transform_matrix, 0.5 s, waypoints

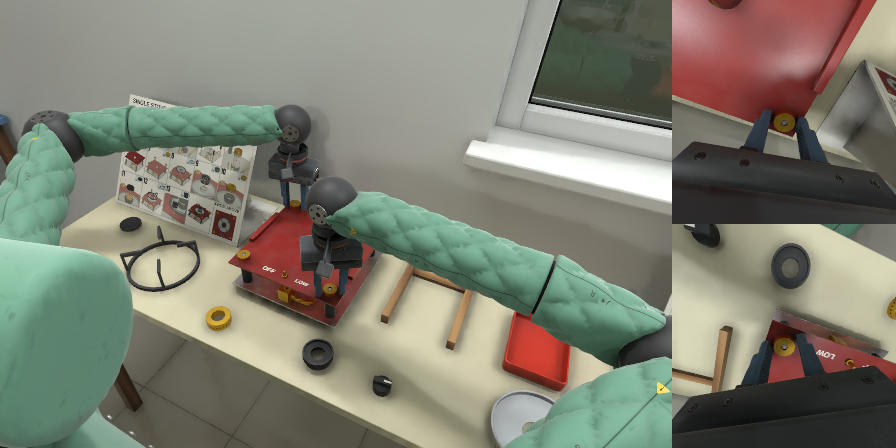R 563 94 100, 0 0 -100, -73 69 1, 36. L 722 345 99, 0 0 -100, -39 92 0, 36. Base. Camera 121 -279 731, 60 49 -63, 64 -76 2
right matrix: -0.688 -0.725 -0.005 0.563 -0.725 0.688 0.004 0.094 0.001 0.006 -1.000 0.100; gripper: 0.036
left matrix: -0.920 -0.392 -0.005 0.722 -0.392 0.920 0.000 0.345 0.004 0.002 -1.000 0.099; gripper: 0.036
base: 0.000 0.000 0.000

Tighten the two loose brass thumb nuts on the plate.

right matrix: -0.993 -0.120 -0.003 0.562 -0.120 0.993 -0.001 0.094 0.003 0.000 -1.000 0.100; gripper: 0.018
left matrix: -0.364 -0.931 0.000 0.722 -0.931 0.364 0.001 0.346 -0.001 0.001 -1.000 0.099
